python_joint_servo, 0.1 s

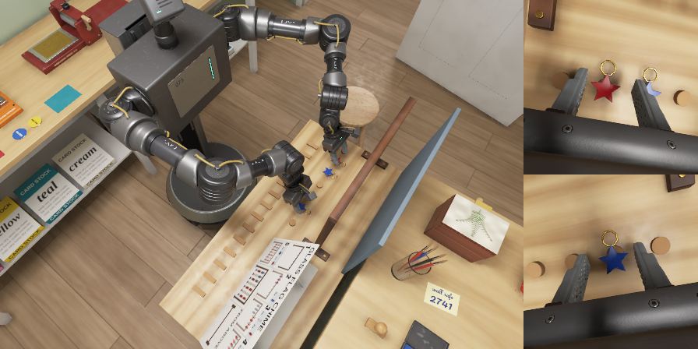R joints 94 4 -109 79 -66 -14 -15, 631 -47 55, 37 0 -93, 1 -100 0, 54. L joints 93 29 -107 94 -61 -22 -30, 639 209 61, 44 -3 -90, -5 -100 0, 54. Torso joints 674. Base. Camera 767 -461 1143, -28 35 -90, 80 59 -2
right.servo_j([1.634, 0.068, -1.906, 1.385, -1.160, -0.251, -0.261])
right.gripper.move(0.054)
left.servo_j([1.617, 0.508, -1.867, 1.648, -1.066, -0.380, -0.529])
left.gripper.move(0.054)
torso.move(0.674)
base.move(0.000, 0.000, 0.000)

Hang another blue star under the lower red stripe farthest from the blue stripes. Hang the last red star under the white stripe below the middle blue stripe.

right.servo_j([1.634, 0.067, -1.905, 1.385, -1.162, -0.250, -0.259])
left.servo_j([1.617, 0.473, -1.863, 1.587, -1.126, -0.312, -0.481])
